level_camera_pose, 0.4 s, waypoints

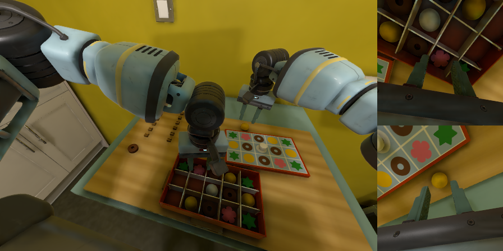R 232 343 402, 0 100 0, -86 0 51, 36. L 32 354 202, 0 100 -1, -100 0 -3, 40. Base. Head 15 44. Camera 409, 0 69 72, 100 0 0
R558586350500600500414500551036 L508588301500600499400500497040 B500500500 E500500

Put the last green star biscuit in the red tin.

L507586303500600499400500496040
